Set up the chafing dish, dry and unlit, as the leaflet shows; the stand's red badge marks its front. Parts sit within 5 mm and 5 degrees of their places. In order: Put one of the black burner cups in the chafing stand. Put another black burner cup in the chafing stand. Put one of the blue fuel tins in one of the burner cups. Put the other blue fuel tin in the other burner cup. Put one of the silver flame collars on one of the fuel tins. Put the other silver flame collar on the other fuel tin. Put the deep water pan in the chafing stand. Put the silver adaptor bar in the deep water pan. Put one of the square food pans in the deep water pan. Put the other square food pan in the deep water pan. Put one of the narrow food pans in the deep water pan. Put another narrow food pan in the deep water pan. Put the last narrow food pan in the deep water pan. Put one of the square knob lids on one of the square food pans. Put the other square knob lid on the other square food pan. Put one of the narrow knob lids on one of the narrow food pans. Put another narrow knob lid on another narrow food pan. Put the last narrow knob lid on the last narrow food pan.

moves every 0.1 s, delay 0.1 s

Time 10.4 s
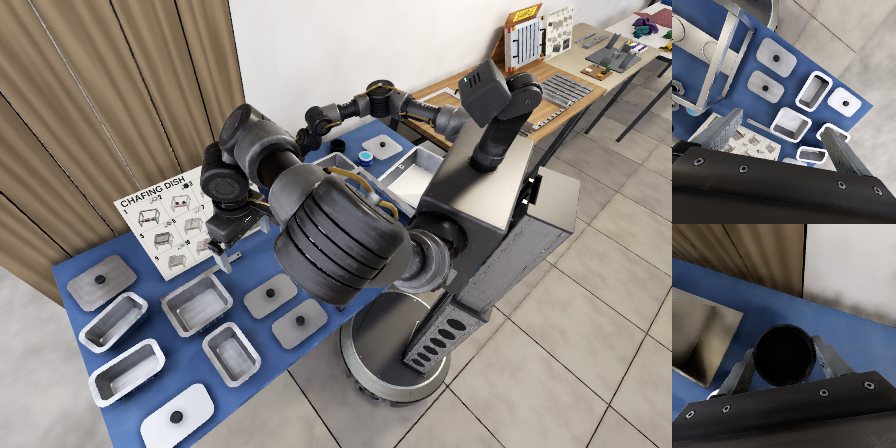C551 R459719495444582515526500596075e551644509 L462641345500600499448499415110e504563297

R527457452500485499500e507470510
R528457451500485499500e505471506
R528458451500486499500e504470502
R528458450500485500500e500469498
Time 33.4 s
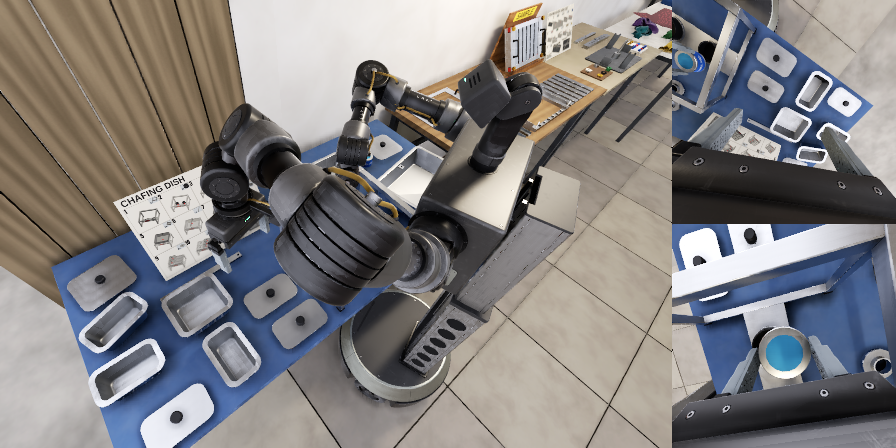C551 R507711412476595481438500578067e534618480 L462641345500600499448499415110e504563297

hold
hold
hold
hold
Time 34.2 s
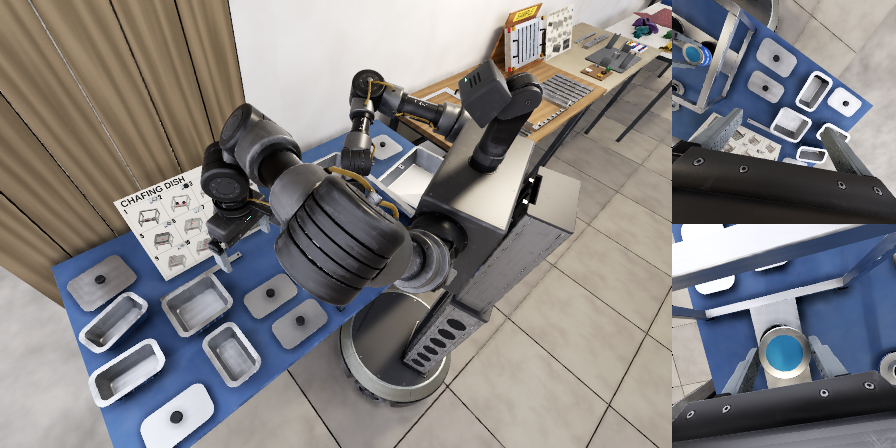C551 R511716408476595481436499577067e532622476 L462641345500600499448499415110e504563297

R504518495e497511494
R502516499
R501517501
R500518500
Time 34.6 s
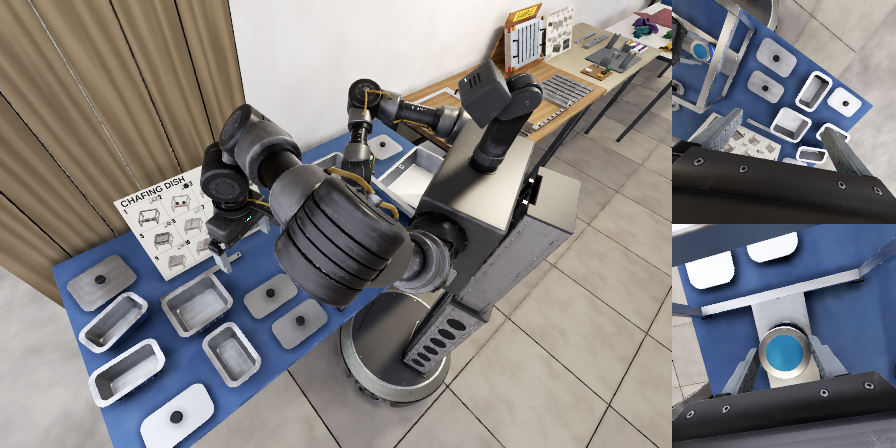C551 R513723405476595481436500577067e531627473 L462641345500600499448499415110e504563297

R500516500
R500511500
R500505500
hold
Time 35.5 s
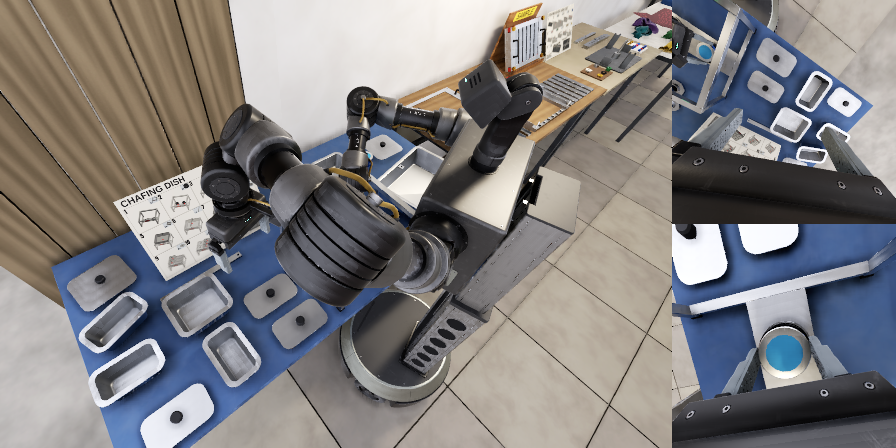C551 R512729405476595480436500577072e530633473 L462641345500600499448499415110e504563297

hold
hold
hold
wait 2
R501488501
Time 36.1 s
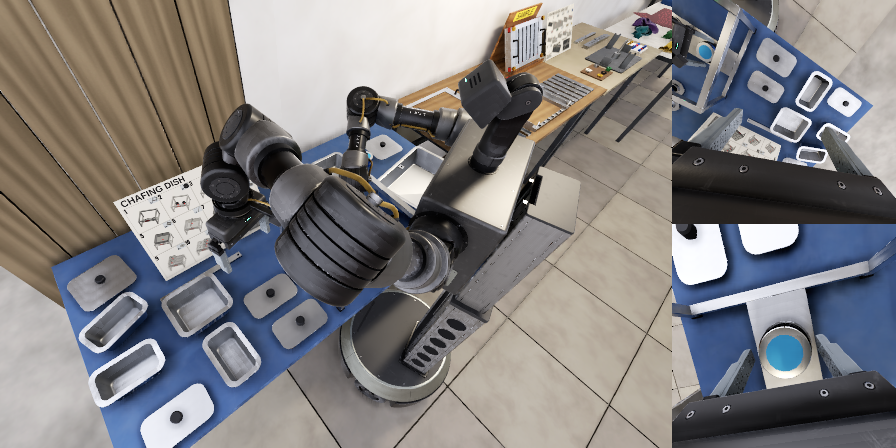C551 R512729405476595480436500577086e530633473 L462641345500600499448499415110e504563297

R501475503500501499510
R503460511500505499500
R506453520501509499500
R510451534501514498500
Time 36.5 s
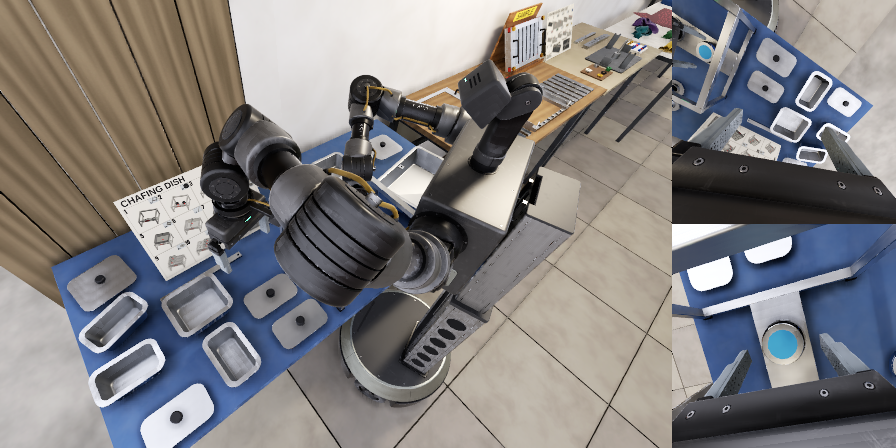C551 R513717408476595482440500580096e531625475 L462641345500600499448499415110e504563297

R512456545501519497500e521455527
R514458552502522497500e526455531
R515461553502523496500e530459532
R516469557501524496500e534468536
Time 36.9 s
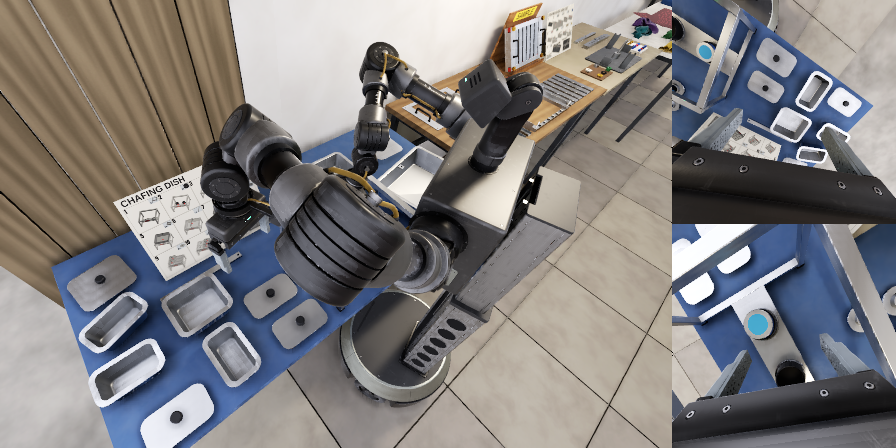C551 R518699427475596490464500593096e540606486 L462641345500600499448499415110e504563297

R517478560501526496500
R519488564501528495500
R519496566500528495500
R519500566500528495500e539500541
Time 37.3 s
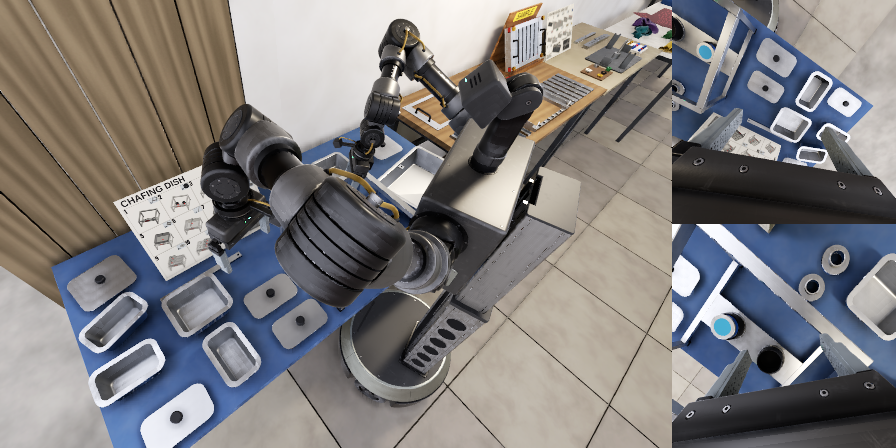C551 R525690452479598500500500600096e554596502 L462641345500600499448499415110e504563297

R520501566499529495500e542502538
R520501564499529495500e544503536
R520501565499529496500e546506534
R519503565499528496500e546509531
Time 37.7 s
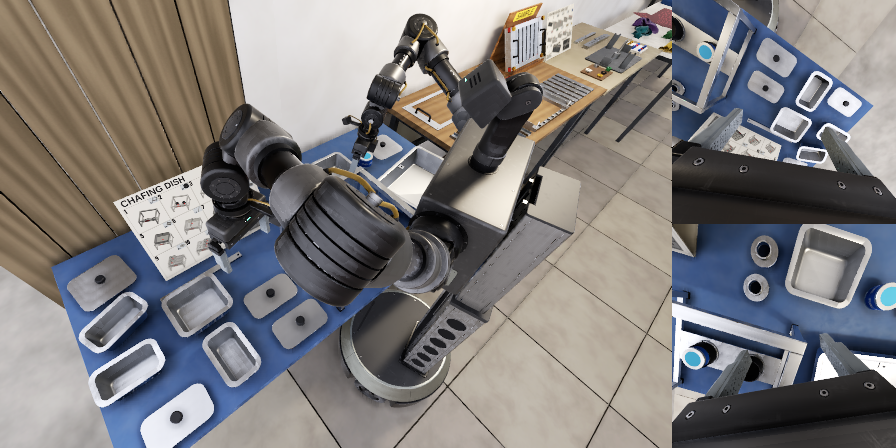C551 R533691479486599505541501591096e572597519 L462641345500600499448499415110e504563297

R519508563498527496500e543513527
R518519559498527496500e537520525
R517529555498525497500e530526521
R516537552498523498500e526530518
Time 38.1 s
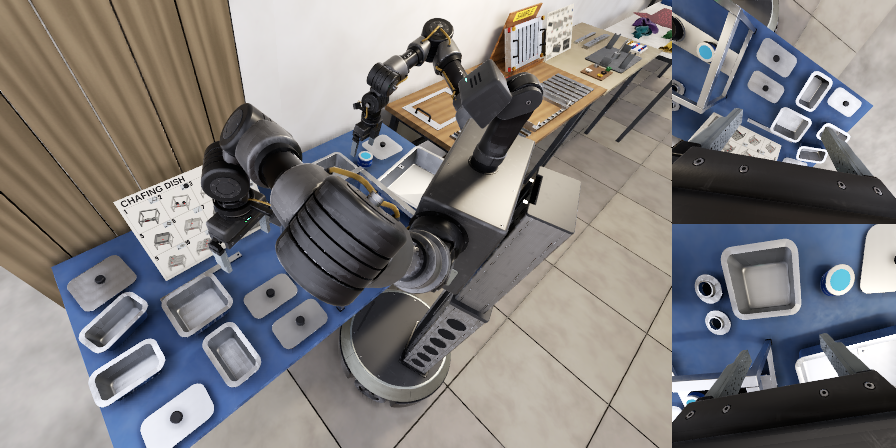C551 R541696504494600506573500569096e590603531 L462641345500600499448499415110e504563297

R515540550498522498500e522531515
R514541548498522498500e518530512
R514542548498522499500e517529510
R513540546498521499500e515526508
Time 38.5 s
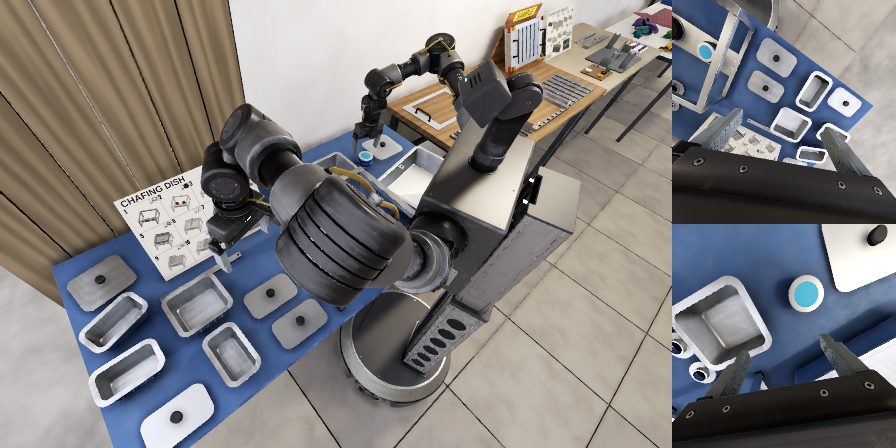C551 R547713525499600503591500542096e599615537 L462641345500600499448499415110e504563297

R511535541498518500500e509524505
R508526530498513500500e505518503
R505517520499509500500
R502508510
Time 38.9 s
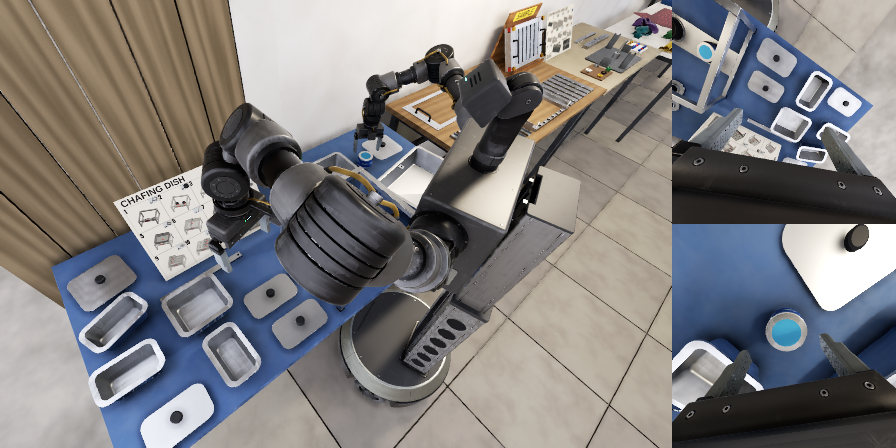C551 R552726540500600499598500519096e604625540 L462641345500600499448499415110e504563297

hold
hold
hold
hold
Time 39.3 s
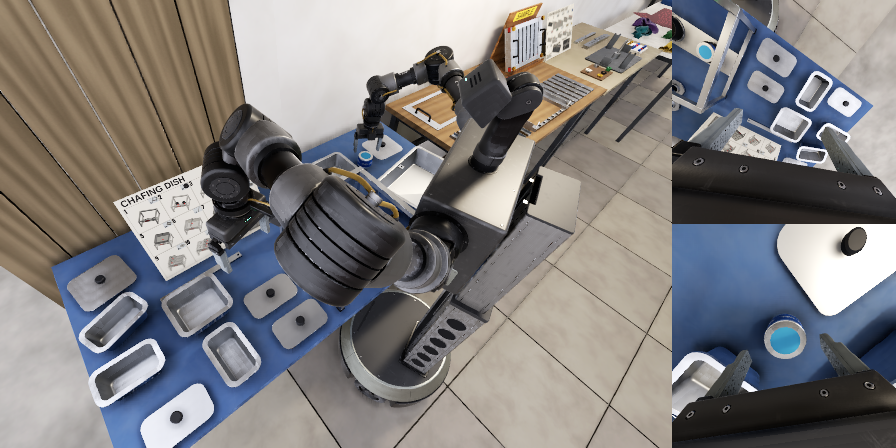C551 R552727542500600500599500517096e604626540 L462641345500600499448499415110e504563297

R500512499
R500524499501501500460e498521501
R500527499501501500460
R500522500500500501460
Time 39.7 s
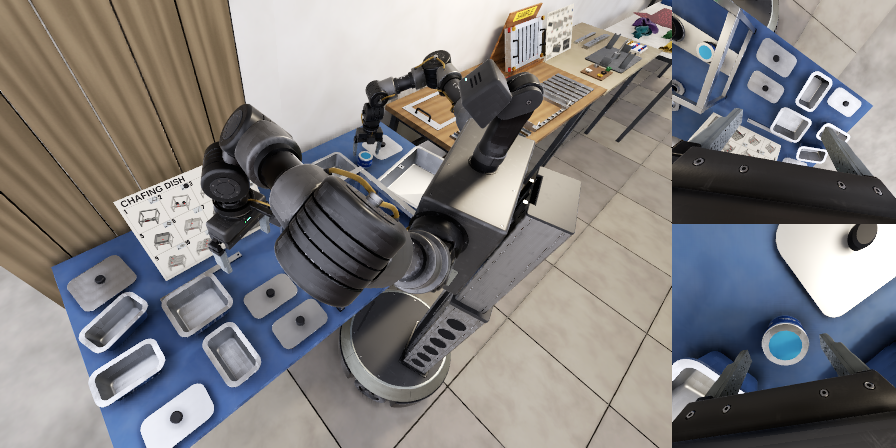C551 R552733541500600500599500516095e604630540 L462641345500600499448499415110e504563297

R500512500500500501464
hold
R500501499500500500500
hold
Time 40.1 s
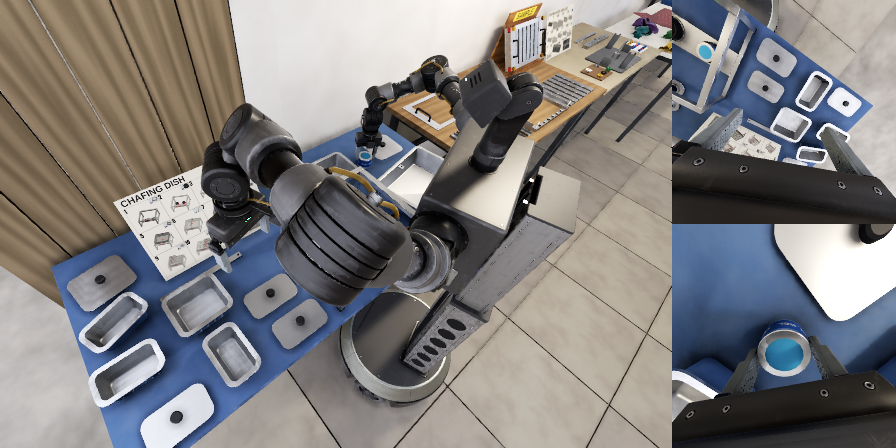C551 R552737542500600500599500516067e603634540 L462641345500600499448499415110e504563297

hold
R500492500
R500482500
R500471500
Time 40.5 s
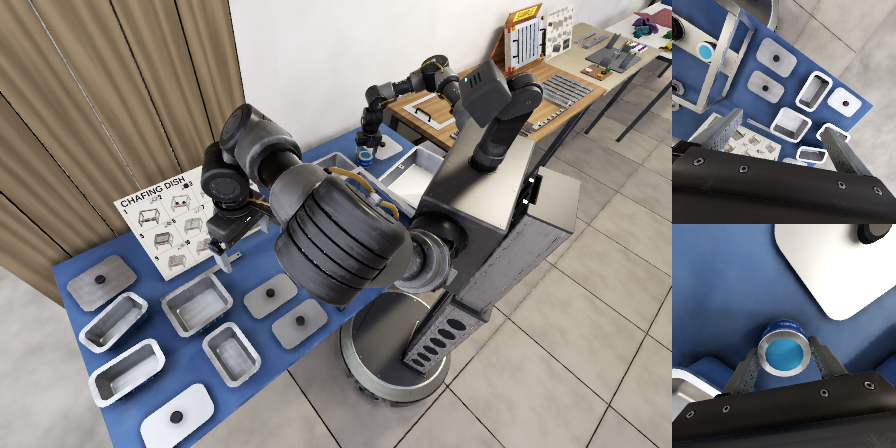C551 R552736542500600500599500516067e603634540 L462641345500600499448499415110e504563297

R500466499
R500471499
R500480500
R500490500
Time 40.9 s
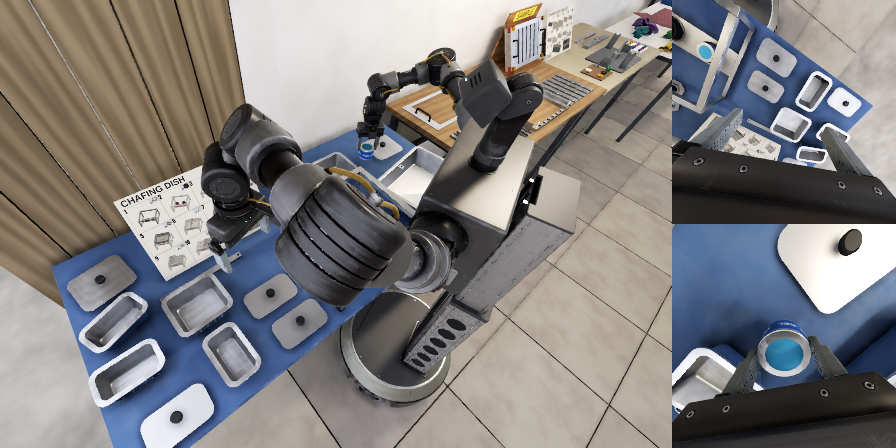C551 R552724541499600500599500516067e606628541 L462641345500600499448499415110e504563297

hold
hold
hold
R496491492500495500500
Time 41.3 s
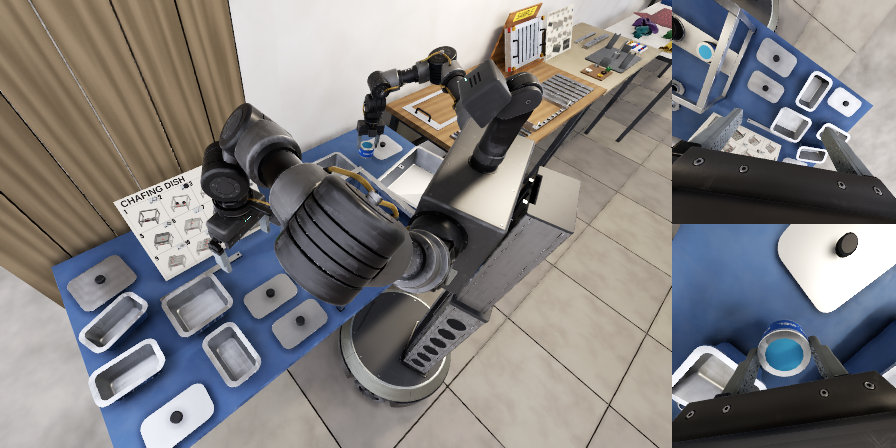C551 R552722541500600500599500516067e607626541 L462641345500600499448499415110e504563297

R491482482500490500500
R484471469500483500500e486478495
R481463460500478500500
R480457453500474499500
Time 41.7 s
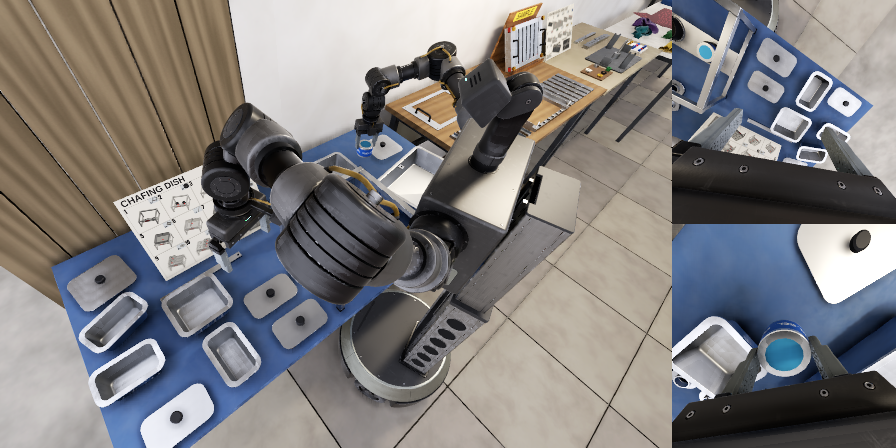C551 R547714533499600500594501533066e604622540 L462641345500600499448499415110e504563297

R481455451500473499500e475465486
R483455450500473500500e475459482
R485456449499472500500e477460480
R487458447499471499500
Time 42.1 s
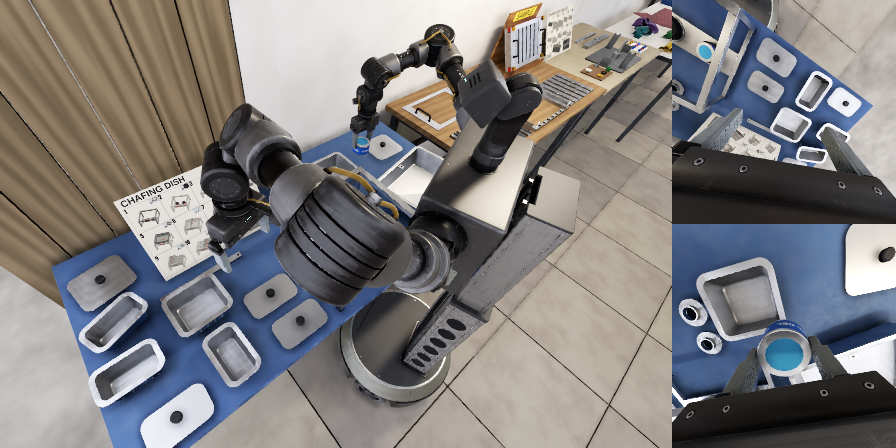C551 R540696513499600501575500566066e595608534 L462641345500600499448499415110e504563297

R488462444500469499500
R490473439500467500500
R493484434499465500500
R497492432499464500500e464483471
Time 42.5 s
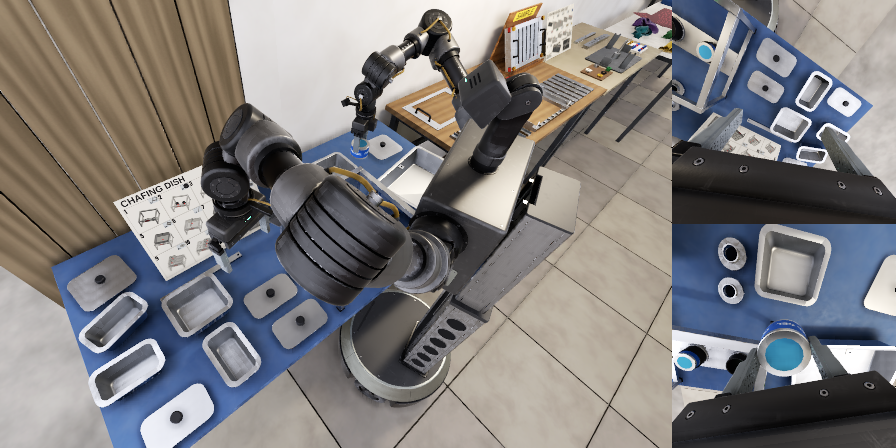C551 R535683489500600501538499592066e584595525 L462641345500600499448499415110e504563297

R501496431499463500500e462485466
R505499431499463499500e461487463
R508502432499464499500
R509514439499467500500
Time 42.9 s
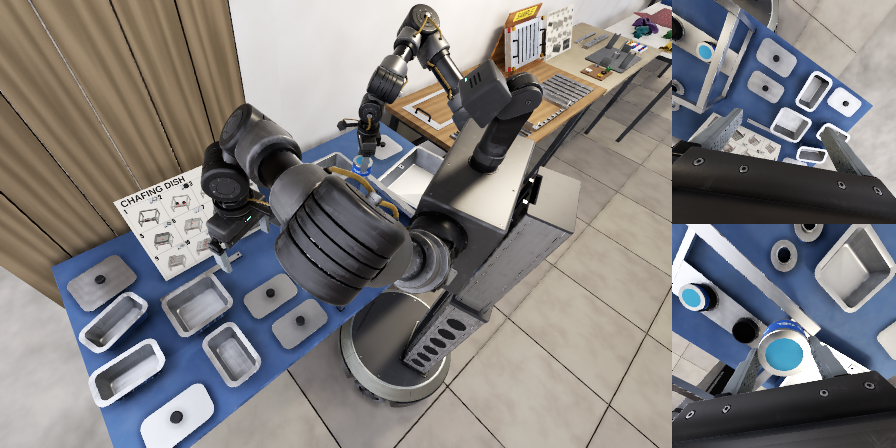C551 R536681461500600501487499599066e568589511 L462641345500600499448499415110e504563297

R510530448499472500500
R510546459499479500500
R509556467499483500500
R508557473500486500500e461548470
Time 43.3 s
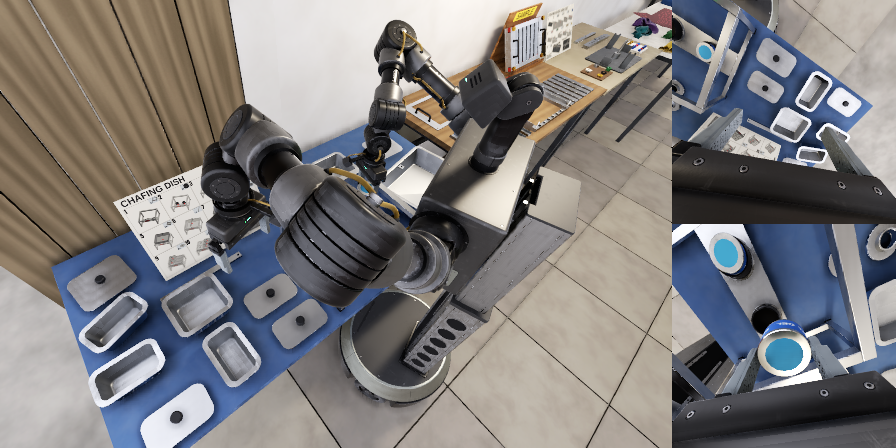C551 R540695441500600500452500588066e550595496 L462641345500600499448499415110e504563297

R508553475500487500500e468546470
R507540481500490500500e478537477
R505526487499494500500e488525486
R503512494499497500500e495512494
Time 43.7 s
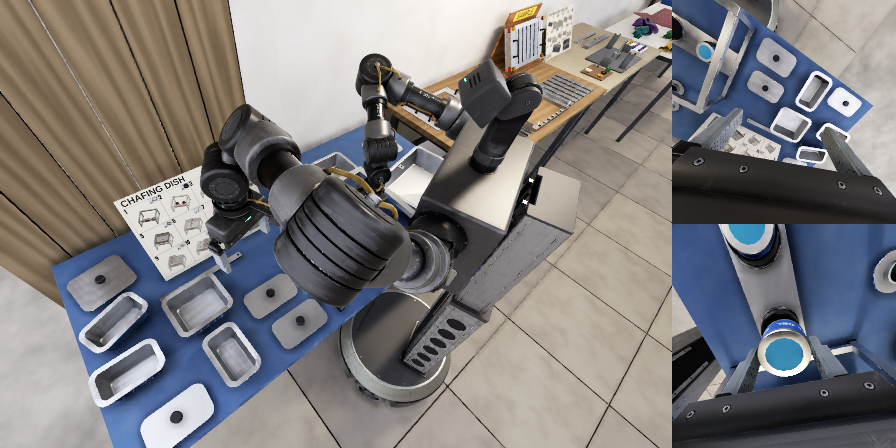C551 R543715432500600501438500578066e537614484 L462641345500600499448499415110e504563297

R501504499
hold
hold
hold
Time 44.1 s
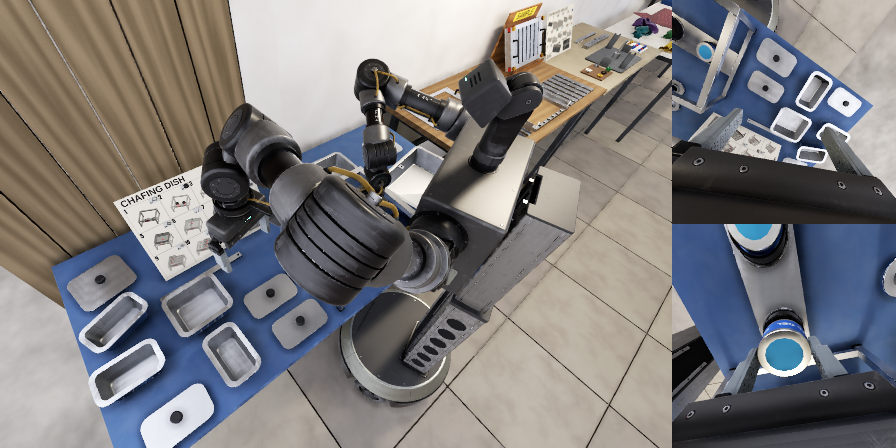C551 R544717431500600500437500577066e536617483 L462641345500600499448499415110e504563297

R501508500
R501515501501500501500
R501518501
R501516500
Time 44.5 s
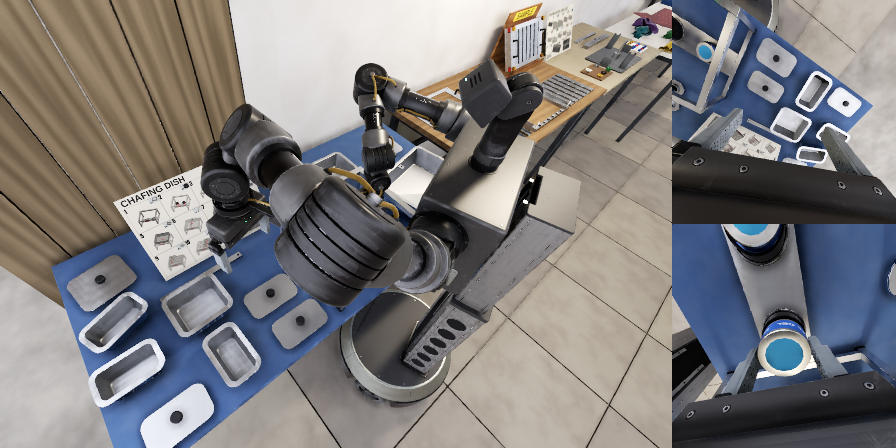C551 R544721431500600500437499577066e535620483 L462641345500600499448499415110e504563297

R501517500
R500519500
R500516500
R500512500
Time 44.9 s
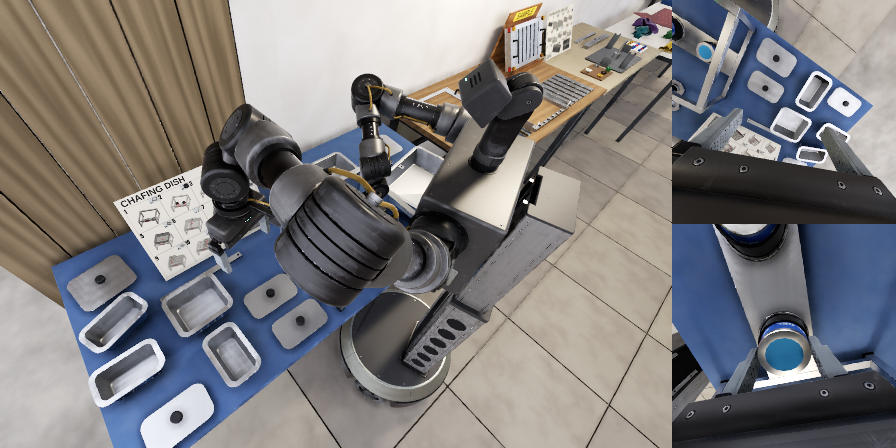C551 R544729431500600501437499577066e534627482 L462641345500600499448499415110e504563297

hold
hold
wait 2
R501501500500500500520
R500500500
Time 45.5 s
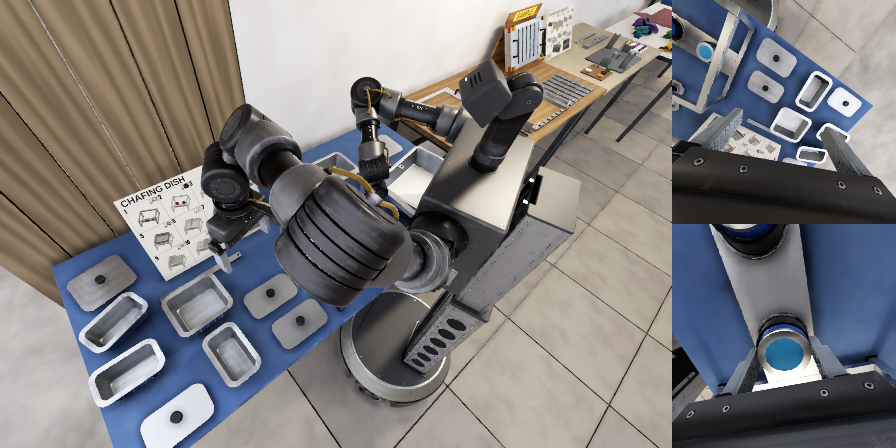C551 R544730431500600500437499577066e534630482 L462641345500600499448499415110e504563297

hold
hold
hold
hold
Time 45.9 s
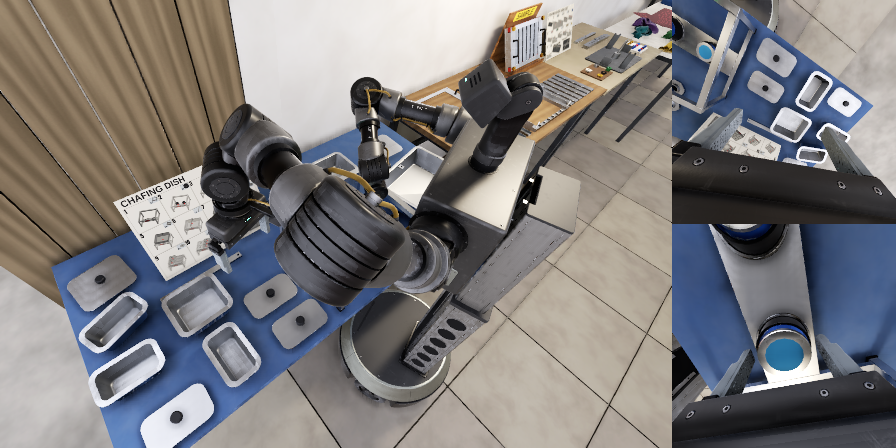C551 R544730431500600500437500577086e534630482 L462641345500600499448499415110e504563297

hold
R500488500
R499474501500501500484
R495459505500506500500
R489449510500512500500e515449514
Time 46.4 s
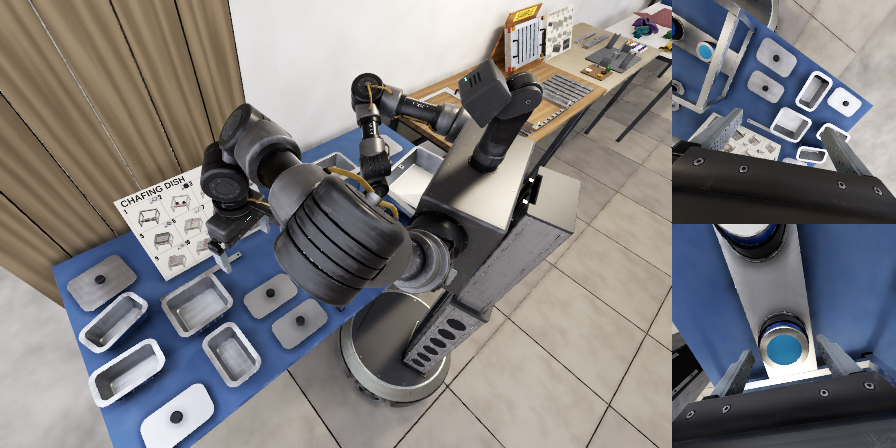C551 R543725431500600500437499578083e534625483 L462641345500600499448499415110e504563297

R480445517500519500500e522447521
R472445523500526500500e528450525
R467450527500531499500e529459526
R464456530499534500500e527469522
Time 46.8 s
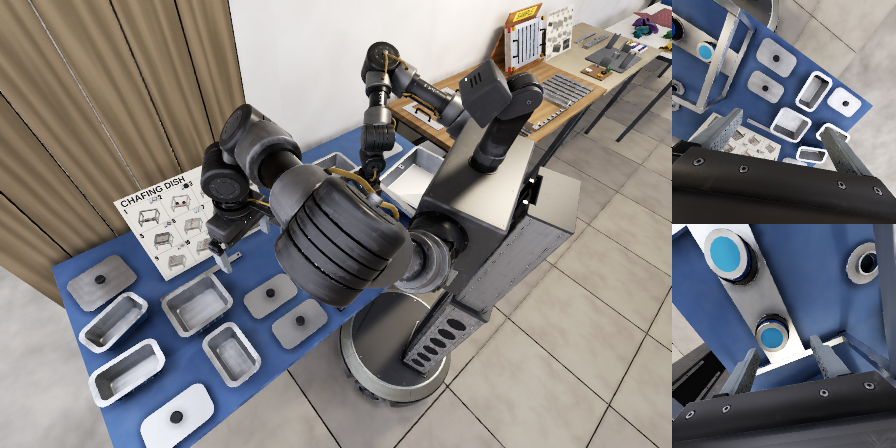C551 R536704438499600501458499591070e542605490 L462641345500600499448499415110e504563297

R463469531500535500500
R461482533500537500500
R461492533500537500500
R461497533500536500500
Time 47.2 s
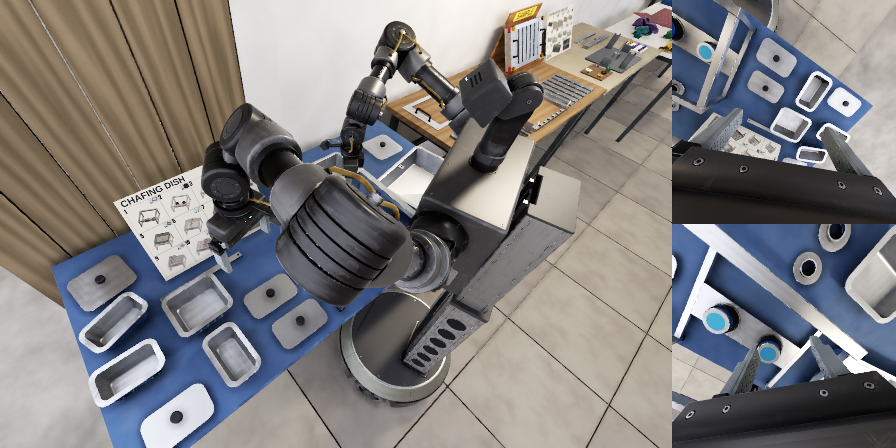C551 R521690450500600500508500600070e551596498 L462641345500600499448499415110e504563297

R463504531501534500500
R467513528501531500500
R474531522501525501500
R480549517500519501500e487537501
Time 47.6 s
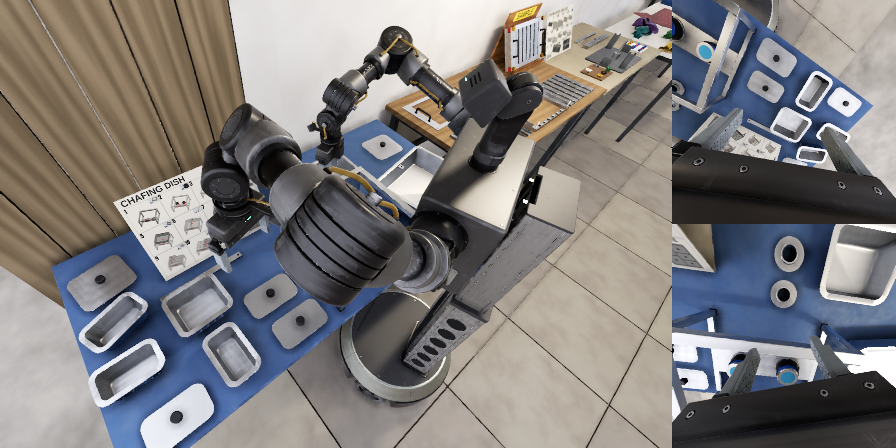C551 R505691463501600500554500584070e550601500 L462641345500600499448499415110e504563297

R485561512500513501500e486542499
R488565510501510501500
R491563507501508501500
R493558505500507501500
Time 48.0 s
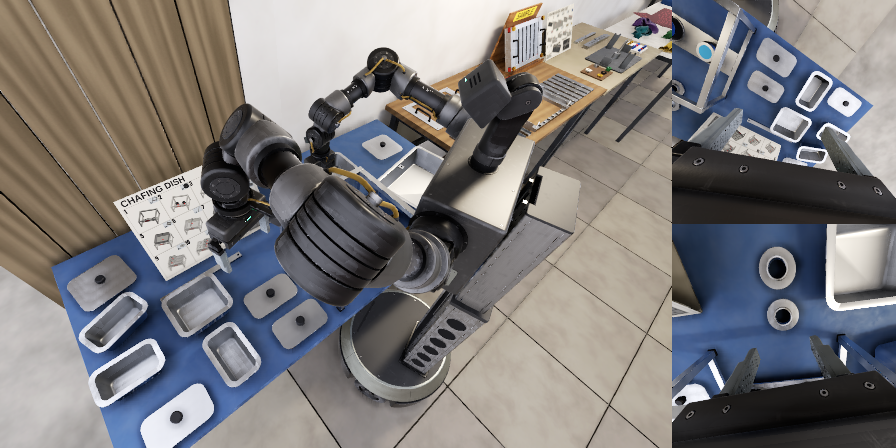C551 R498713469500600500572500570070e544617499 L462641345500600499448499415110e504563297

R495544504500505501500
R497529503500503501500
R499514500
hold
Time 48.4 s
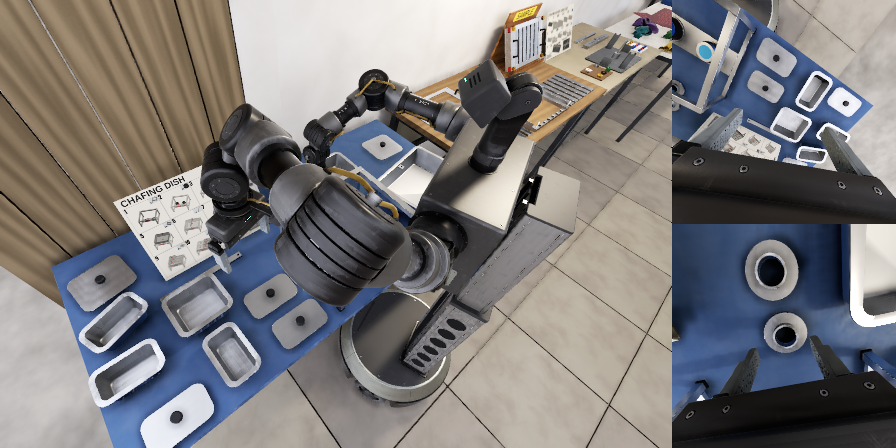C551 R496732471500600500577500563070e542632498 L462641345500600499448499415110e504563297

R500501499501500500500
R500500500
hold
hold
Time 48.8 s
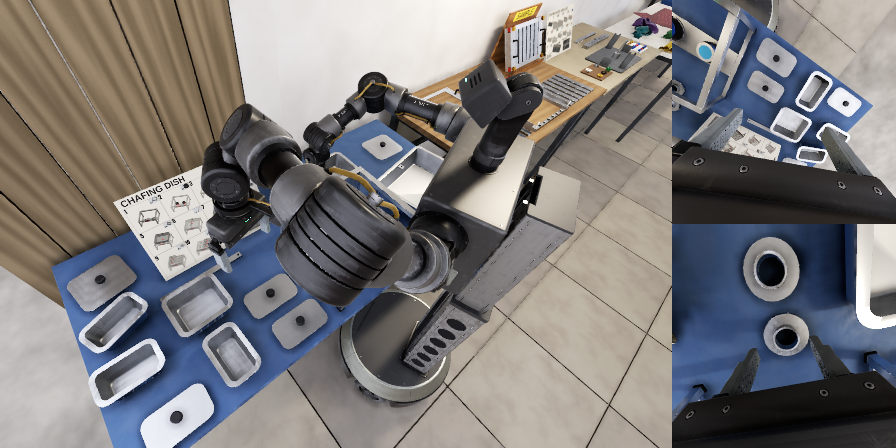C551 R496733471500600501577500563070e541633497 L462641345500600499448499415110e504563297

R501511502
R501522503499500500460
R501525502499499500460
R500520500500500500460
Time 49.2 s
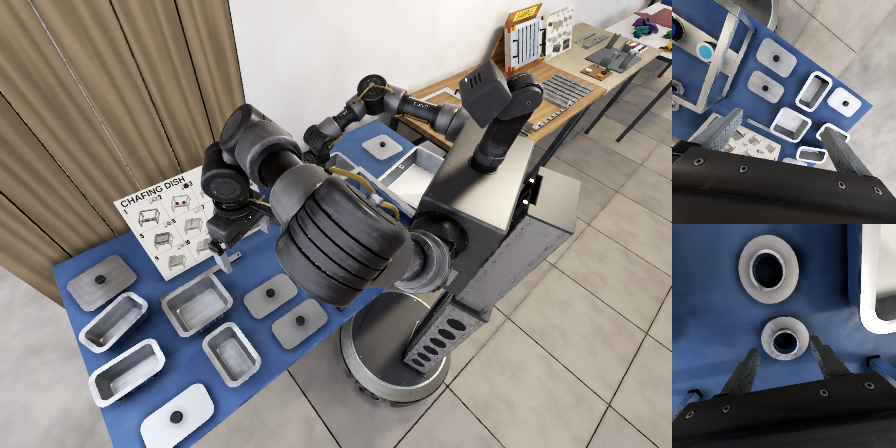C551 R496738472500600500577500563070e541636497 L462641345500600499448499415110e504563297

R500512500500500500460
R500504500500500501472
hold
R501500500500500500500
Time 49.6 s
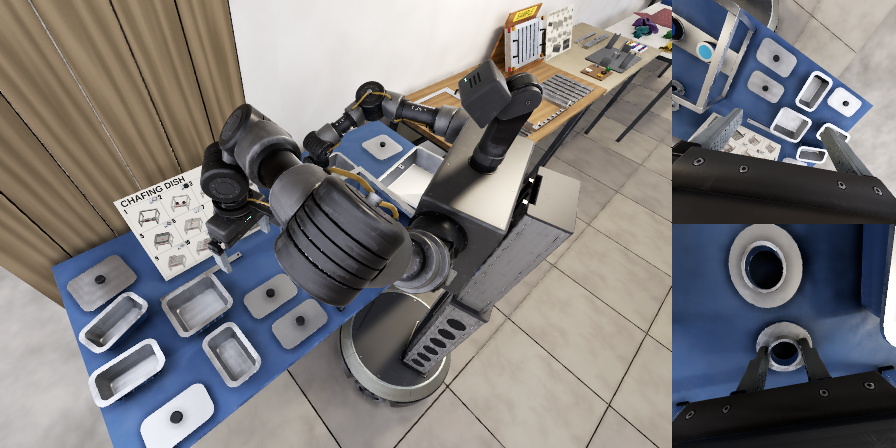C551 R496743472500600500577500564042e541640497 L462641345500600499448499415110e504563297

hold
hold
hold
R500487500
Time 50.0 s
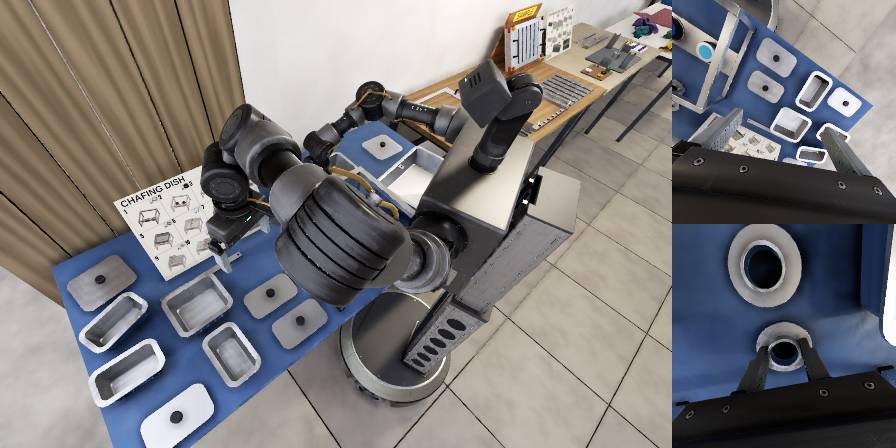C551 R496743472500600500577500564042e541640497 L462641345500600499448499415110e504563297

R500471500e500476505
R500452500
R500439500
R500432499
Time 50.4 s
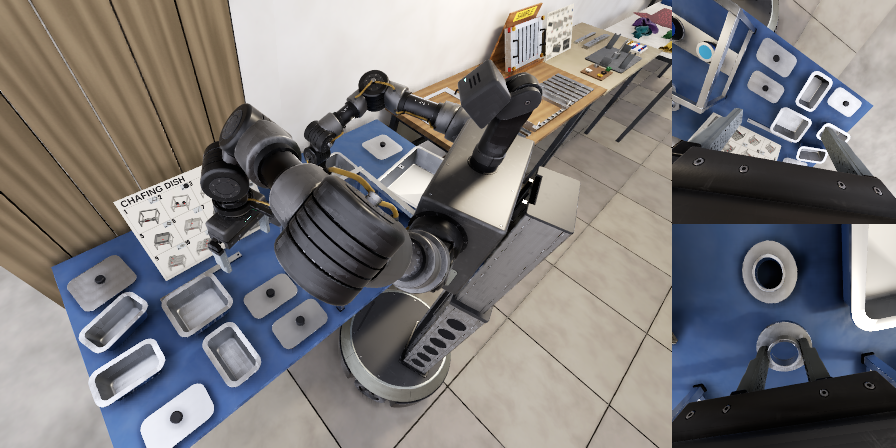C551 R496729472499600500577500564042e542632498 L462641345500600499448499415110e504563297

R501436499
R501451500
R500467500
R500484500
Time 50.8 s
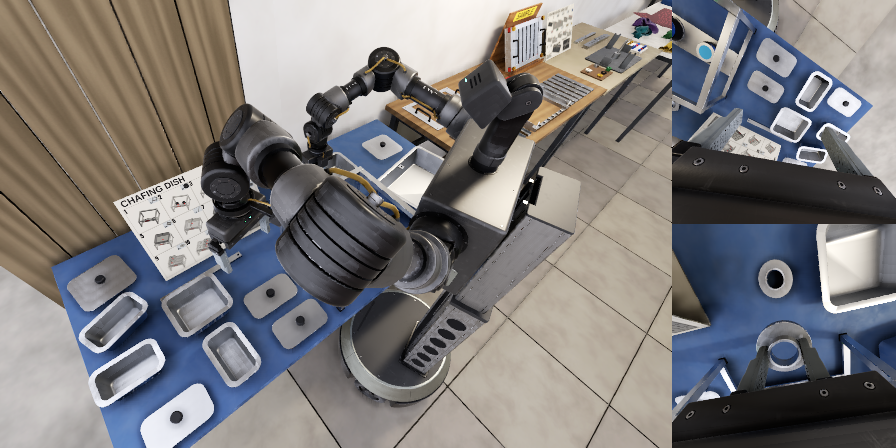C551 R496706472500600500577500564042e545615500 L462641345500600499448499415110e504563297

R500494500
hold
hold
R503488497500497500500
